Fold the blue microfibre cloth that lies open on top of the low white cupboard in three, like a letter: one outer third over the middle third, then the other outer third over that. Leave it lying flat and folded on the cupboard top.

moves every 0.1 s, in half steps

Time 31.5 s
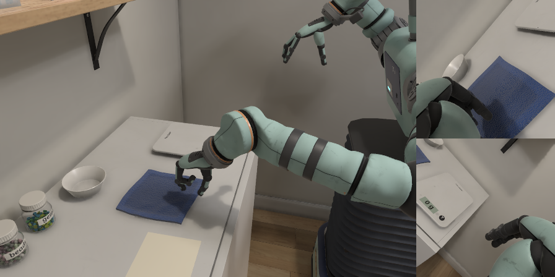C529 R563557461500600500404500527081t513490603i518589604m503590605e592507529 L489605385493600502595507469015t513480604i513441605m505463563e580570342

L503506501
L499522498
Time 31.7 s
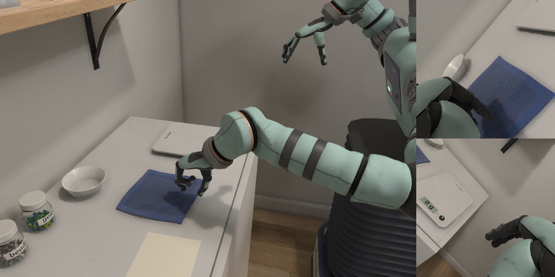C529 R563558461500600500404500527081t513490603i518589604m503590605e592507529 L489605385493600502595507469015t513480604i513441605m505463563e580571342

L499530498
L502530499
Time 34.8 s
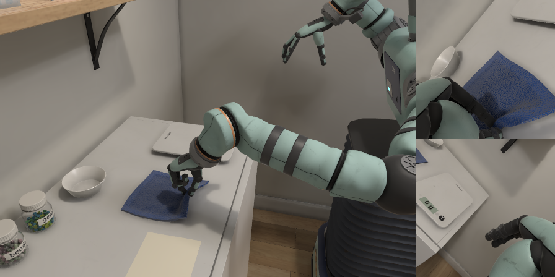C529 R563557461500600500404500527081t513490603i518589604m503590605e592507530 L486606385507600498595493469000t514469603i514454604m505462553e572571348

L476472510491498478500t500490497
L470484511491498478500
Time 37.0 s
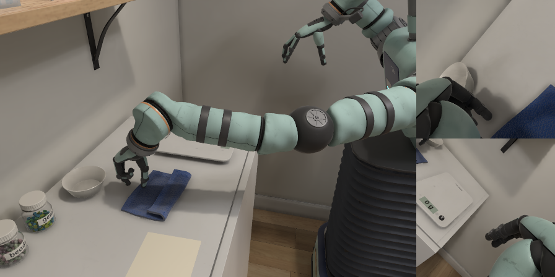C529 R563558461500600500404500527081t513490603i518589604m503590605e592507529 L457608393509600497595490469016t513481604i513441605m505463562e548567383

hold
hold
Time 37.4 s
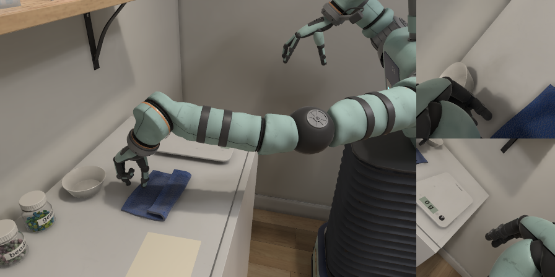C529 R563558461500600500404500527081t513490603i518589604m503590605e592507529 L457608394509600497595490469016t513481604i513441605m505463562e548568383

hold
hold
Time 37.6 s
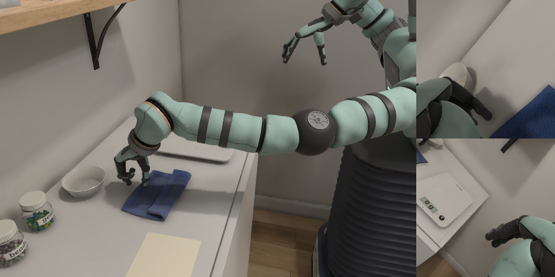C529 R563558461500600500404500527081t513490603i518589604m503590605e592507529 L457608394509600497595490469016t513481604i513441605m505463562e548568382

hold
L508502503501502502500
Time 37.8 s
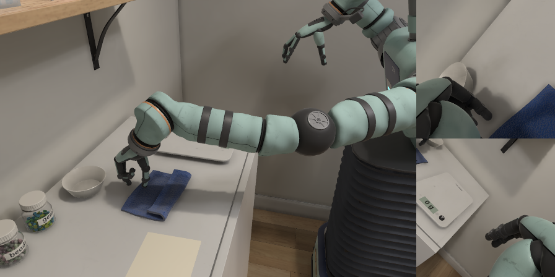C529 R563557461500600500404500527081t513490603i518589604m503590605e592507529 L457608394509600497595490469016t513481604i513441605m505463562e548568382

L509512505502502504500
L508516503
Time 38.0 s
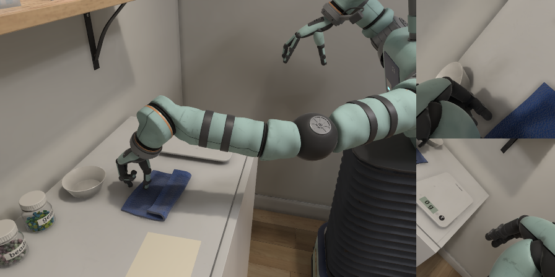C529 R563558461500600500404500527081t513490603i518589604m503590605e592507529 L458610394508600497594492468016t513481604i513441605m505463562e549570380

L507514501
L505512502
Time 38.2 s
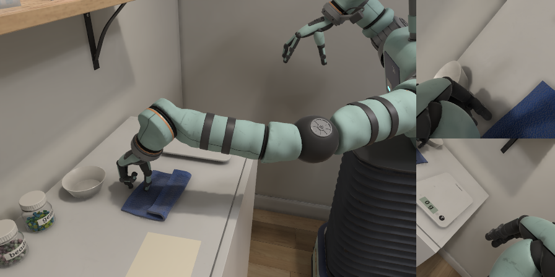C529 R564557461500600500404500527081t513490603i518589604m503590605e592507529 L458611394507600498595493468016t512480604i513441605m505463562e549571380

hold
Li500501501
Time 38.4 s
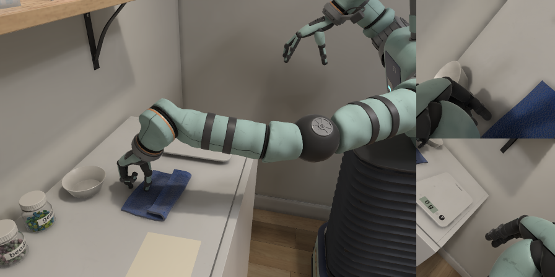C529 R564557461500600500404500527081t513490603i518589604m503590605e592507529 L458611394507600498595493469016t512480604i513440605m505463562e549571380

L504508500i500499501
Lt500496501i500503501
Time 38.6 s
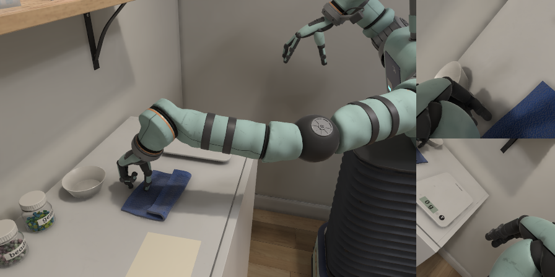C529 R564558461500600500404500527081t513490603i518589604m503590605e592507529 L458611394507600498595493468016t512480604i513441605m505463562e549571380

L504508500t500496500i500504500
Lt500498500i500502500
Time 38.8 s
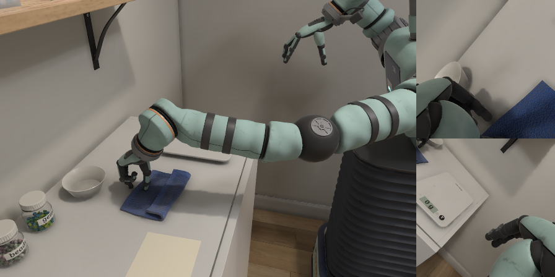C529 R564558461500600500404500527081t513490603i518589604m503590605e592507529 L458610394507600498595493468013t512478605i512442605m505463562e549571380

L504506500t501495499i501506499
Lt501491498i502510498m500500498
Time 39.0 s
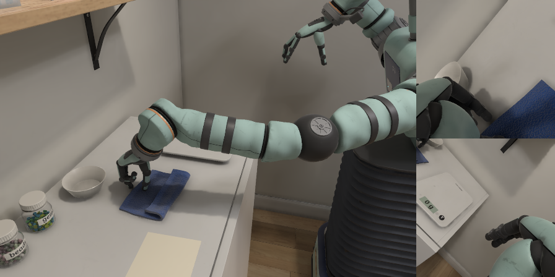C529 R564558461500600500404500527081t513490603i518589604m503590605e592507529 L458610394507600498595493468012t512477604i512442605m505463562e549571380

Lt501487496i502514496m500500497
Lt501489497i502512497
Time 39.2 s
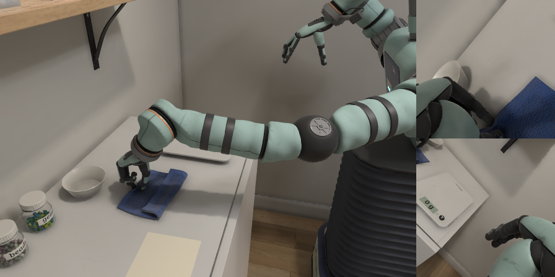C529 R563558461500600500404500527081t513490603i518589604m503590605e592507529 L458611394507600498595492468000t513469602i514452603m506463560e549571380

Lt501492498i501507498m500500497
hold
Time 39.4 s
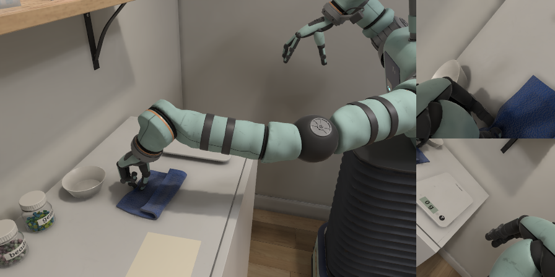C529 R564557461500600500404500527081t513490603i518589604m503590605e592507529 L458611394508600497595492468000t513468602i514453603m506463558e549571380

L505502502t500494498i500505498m500500497
L505504502i501506498
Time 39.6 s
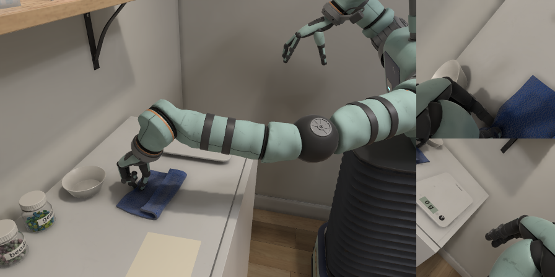C529 R564557461500600500404500527081t513490603i518589604m503590605e592507529 L458611394508600497595492468000t513468602i514452603m506463557e549571380

Lt501494498m500500497
L504506500
Lm500500498
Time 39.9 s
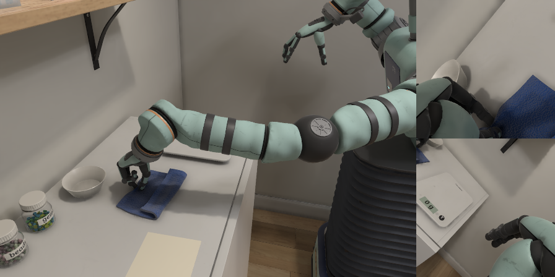C529 R564557461500600500404500527081t513490603i518589604m503590605e592507529 L458611394507600497595492468000t513467602i514452603m506463555e549571380

L504506503m500499498
hold
hold
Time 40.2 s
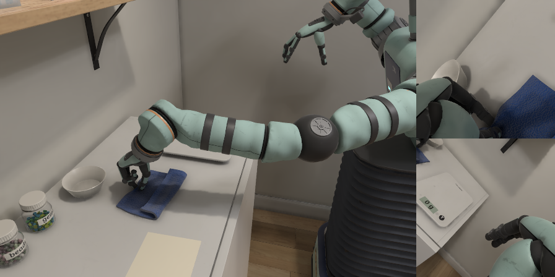C529 R564557461500600500404500527081t513490603i518589604m503590605e592507529 L458611394507600497595492468000t513468602i514453603m506462554e549571380

L505496502501500502500
L509484500504500507500
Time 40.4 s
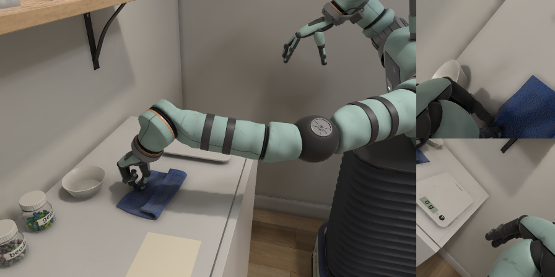C529 R564558461500600500404500527081t513490603i518589604m503590605e592507529 L458611394507600498595492468000t513467602i514452603m506462553e549571380

L516470497505500515500i500507498
L524458495507500523500
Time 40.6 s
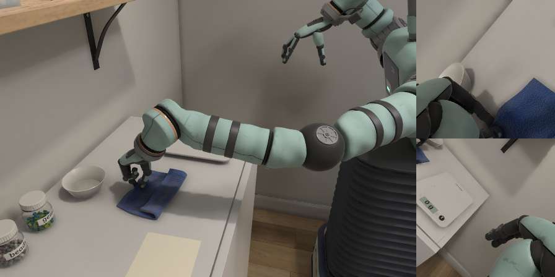C529 R563558461500600500404500527081t513490603i518589604m503590605e592507529 L459609394502600499595498469000t513468602i514453603m506462553e552573374

L533456490511500530500t501493498i501507498
L539460490514500533500i501507498
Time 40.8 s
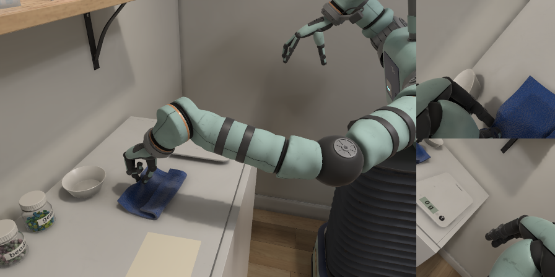C529 R563557461500600500404500527081t513490603i518589604m503590605e592507529 L462604393490600503595510469000t513468602i514453604m506462553e558575364

L543468488512500534500t501492498
L545478487512500534500i501508497
